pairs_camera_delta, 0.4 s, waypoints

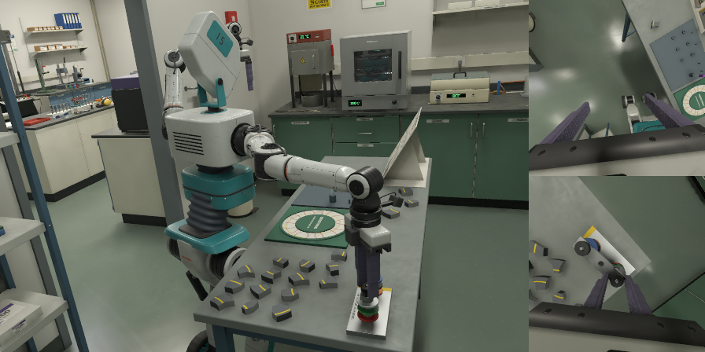R 241 258 991, 10 94 32, 28 28 -92, 39. L -113 -411 1975, 10 94 32, 72 16 -68, 128. Base. Camera 1519, -10 -94 -32

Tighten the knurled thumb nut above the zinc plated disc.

R: position x=+0 y=+0 z=+0 rotation rx=-4.9 ry=-49.9 rz=-17.1
